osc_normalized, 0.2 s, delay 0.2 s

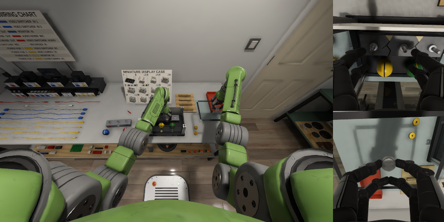R 568 -347 222, 0 0 -100, 0 100 0, 20, tips 18 -17 145, 18 19 146, -18 5 141, -18 -4 141. L 554 28 96, -1 0 -100, 0 -100 0, 86, tips 18 51 147, 18 -51 147, -18 -51 147, -18 51 147. Base. Head 0 55. Camera 108 -2 825, 57 0 -82, 0 -100 0

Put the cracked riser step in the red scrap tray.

[0.000, 0.000, 0.000, 0.000, 0.000, 0.000, 0.92, 0.000, 0.000, 0.000, 0.000, 0.000, 0.000, 0.000, 0.000, 0.000, 0.000, 0.000, 0.000, -0.001, -0.002, -0.003, 0.000, 0.000, 0.000, -0.36, 0.000, 0.000, 0.000, 0.000, 0.000, 0.000, 0.000, 0.000, 0.000, 0.000, 0.000, 0.000, 0.000, 0.000, 0.000, 0.000, 0.000]
